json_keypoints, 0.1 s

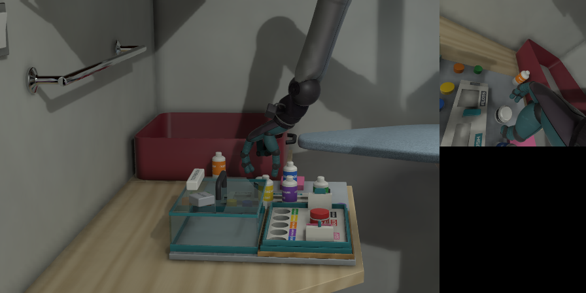R 609 -65 70, 0 0 -100, 98 -20 0, 60, tips 15 9 124, 24 84 126, 6 84 125, -10 40 66, -21 39 60. Base. Camera -86 1557 541, 44 -87 -23, -90 -44 -2
{"arm": {"points": [609.8, -65.5, 190.4, 570.3, -56.9, 70.5, 648.6, -72.9, 70.2], "thumb": [14.7, 9.3, 124.2], "index": [24.1, 84.4, 125.5], "middle": [6.2, 84.0, 125.3], "ring": [-9.6, 40.3, 65.9], "little": [-21.3, 39.0, 59.5]}, "base": [0.0, 0.0, 0.000]}

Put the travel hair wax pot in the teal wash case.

{"arm": {"points": [609.7, -65.7, 182.7, 573.2, -57.7, 62.8, 645.6, -72.5, 62.6], "thumb": [14.7, 15.3, 124.2], "index": [24.1, 79.4, 125.5], "middle": [6.2, 79.0, 125.2], "ring": [-9.6, 40.3, 65.8], "little": [-21.1, 39.2, 58.9]}}
